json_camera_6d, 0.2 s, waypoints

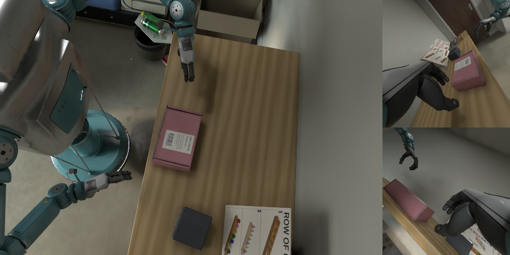R -245 184 1015, 75 -1 66, 61 -37 -70, 42, tips 15 18 125, 22 75 125, 4 75 125. L -21 -210 1054, -2 53 84, -25 -82 51, 52, tips 15 -13 125, 21 -80 125, 4 -80 125. Base. Camera 1919, 8 -30 -95
{"right": {"position": [-0.245, 0.184, 1.015], "rotation": [-0.250, -0.928, 0.276, 0.607, -0.373, -0.702], "gripper": 0.042, "thumb": [0.015, 0.018, 0.125], "index": [0.022, 0.075, 0.125], "middle": [0.004, 0.075, 0.125]}, "left": {"position": [-0.021, -0.210, 1.054], "rotation": [-0.967, 0.206, -0.150, -0.254, -0.819, 0.514], "gripper": 0.052, "thumb": [0.015, -0.013, 0.125], "index": [0.021, -0.080, 0.125], "middle": [0.004, -0.080, 0.125]}, "base": [0.000, 0.000, 0.000]}

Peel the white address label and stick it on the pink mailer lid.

{"done": true}
